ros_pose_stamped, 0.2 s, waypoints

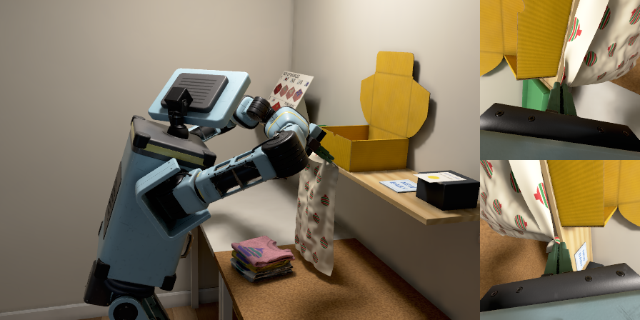R 555 -118 1259, 79 0 -61, 61 1 79, 1. L 551 144 1261, 79 0 -61, -61 1 -79, 3. Base. Camera -94 -1472 1636, 24 94 -25, 97 -24 1
right_pose: {position: {x: 0.5553, y: -0.1182, z: 1.2588}, orientation: {x: 0.632, y: 0.639, z: 0.308, w: 0.313}}
right_gripper: {position: 0.0014}
left_pose: {position: {x: 0.5505, y: 0.1439, z: 1.2608}, orientation: {x: -0.631, y: 0.638, z: -0.310, w: 0.314}}
left_gripper: {position: 0.0027}
base: {forward: 0.0000, left: 0.0000, turn_left: 0.000}

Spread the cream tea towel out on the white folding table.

right_pose: {position: {x: 0.5560, y: -0.1185, z: 1.2764}, orientation: {x: 0.627, y: 0.631, z: 0.322, w: 0.323}}
right_gripper: {position: 0.0000}
left_pose: {position: {x: 0.5512, y: 0.1436, z: 1.2775}, orientation: {x: -0.626, y: 0.632, z: -0.322, w: 0.325}}
left_gripper: {position: 0.0055}
